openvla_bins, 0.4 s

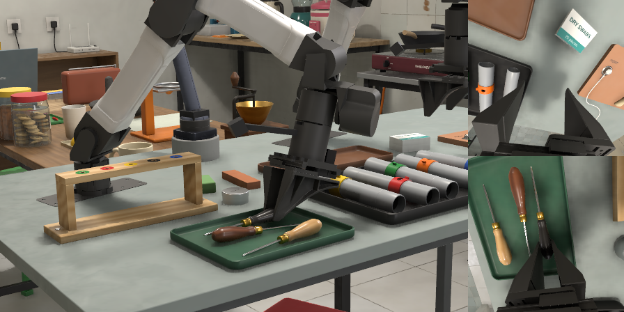R 58 85 1184, -21 98 1, -59 -13 80, 21. L 406 -96 1549, 5 97 25, 72 -20 66, 75. Camera 370, -3 -97 -22

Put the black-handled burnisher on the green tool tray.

128 129 128 128 128 127 121 128 128 128 128 128 128 255
